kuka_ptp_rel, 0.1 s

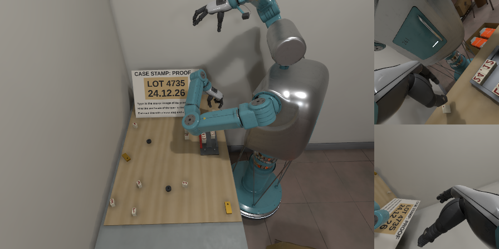R joints 146 3 -74 77 -98 90 -142, 444 67 584, 43 -12 -89, 76 58 29, 96, tips 15 -12 123, 21 106 124, 4 106 125. L joints 70 25 -60 103 105 -100 -79, 363 62 142, 3 -9 -100, 90 43 -1, 22, tips 15 -21 125, 16 -72 126, 6 -43 74. Torso joints 277. Base. Camera -25 899 925, 40 -57 -72, -82 -57 -1

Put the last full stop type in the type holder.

R: PTP_REL {A1 0.05, A2 -0.09, A3 0.01, A4 -0.06, A5 0.00, A6 0.03, A7 0.02}
L: PTP_REL {A1 -0.22, A2 -3.17, A3 -1.05, A4 -4.96, A5 -1.30, A6 -0.50, A7 -7.30}
